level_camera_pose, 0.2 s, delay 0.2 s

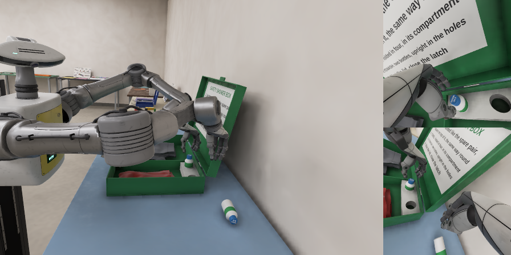R 113 336 830, 0 100 0, 57 0 82, 0, tips 18 46 135, 26 57 135, 7 55 135, -12 55 131. L 26 409 1079, 1 100 -1, -82 0 -58, 50, tips 13 -18 134, 25 -83 135, 6 -84 135, -11 -84 131. Base. Camera 557, 2 26 96, 100 -8 0
R528584457500600500557500582000t500500500i500500500m500500500r500500500 L507602520501600499418500442050t500500500i500500500m500500500r500500500 B500500500

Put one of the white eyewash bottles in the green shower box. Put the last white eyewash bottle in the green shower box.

Rt500504499i499498499m500499499r500500501 L506595520501600500417501444052i500499499r500499499
